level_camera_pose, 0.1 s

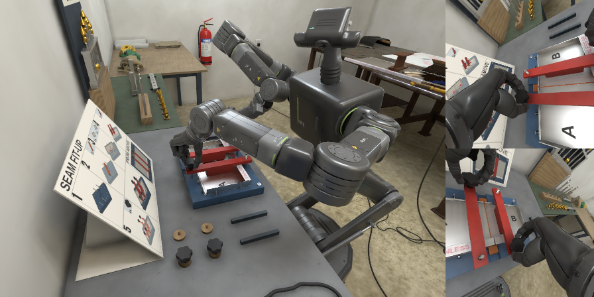R 61 456 759, 0 100 0, -91 0 41, 30, tips 14 23 124, 24 69 125, 6 68 125, -10 41 57, -22 41 51. L -93 454 624, 0 100 -1, 71 0 -71, 32, tips 15 -23 124, 24 -69 125, 7 -70 125, -10 -42 57, -22 -41 52. Base. Camera 1353, 1 55 84, 100 -2 0
R515614440500600500409500541030t500500500i500500500m500500500r500500500l500500500 L477614406500600499571500429032t500500500i500500500m500500500r500500500l500500500 B500500500

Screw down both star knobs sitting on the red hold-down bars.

R515614440500600500435500576016t501504499i500498500m500498500r500501500l501500500 L476614406500600500535500406017t499498500i500502500m500501500
